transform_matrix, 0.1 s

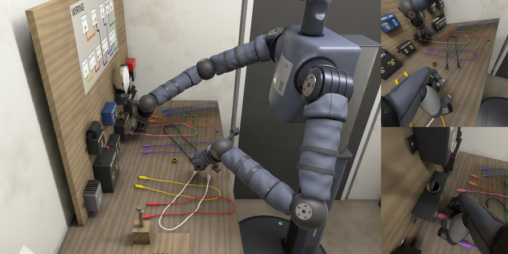R 697 -209 37, 46 21 -86, -7 -96 -27, 7, tips 17 31 106, 18 63 108, 6 43 72, -10 40 62, -22 40 55. L 359 51 48, -23 -25 -94, -74 67 1, 15, tips 17 -25 107, 17 -68 108, 6 -43 74, -10 -40 66, -21 -39 59. Base. Camera 466 983 781, -3 -86 -51, -100 3 1
right matrix: 0.883 -0.066 0.465 0.697 -0.183 -0.960 0.212 -0.209 0.432 -0.273 -0.860 0.037; gripper: 0.007; thumb: 0.017 0.031 0.106; index: 0.018 0.063 0.108; middle: 0.006 0.043 0.072; ring: -0.010 0.040 0.062; little: -0.022 0.040 0.055
left matrix: -0.629 -0.742 -0.233 0.359 -0.699 0.671 -0.250 0.051 0.341 0.005 -0.940 0.048; gripper: 0.015; thumb: 0.017 -0.025 0.107; index: 0.017 -0.068 0.108; middle: 0.006 -0.043 0.074; ring: -0.010 -0.040 0.066; little: -0.021 -0.039 0.059
base: 0.000 0.000 0.000

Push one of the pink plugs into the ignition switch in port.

right matrix: 0.889 -0.036 0.456 0.688 -0.157 -0.960 0.231 -0.210 0.429 -0.277 -0.860 0.037; gripper: 0.008; middle: 0.006 0.043 0.073; ring: -0.010 0.039 0.064; little: -0.021 0.038 0.058
left matrix: -0.629 -0.742 -0.232 0.359 -0.699 0.671 -0.250 0.051 0.341 0.005 -0.940 0.048; thumb: 0.018 -0.025 0.107; index: 0.017 -0.069 0.108; middle: 0.006 -0.044 0.073; little: -0.021 -0.039 0.060
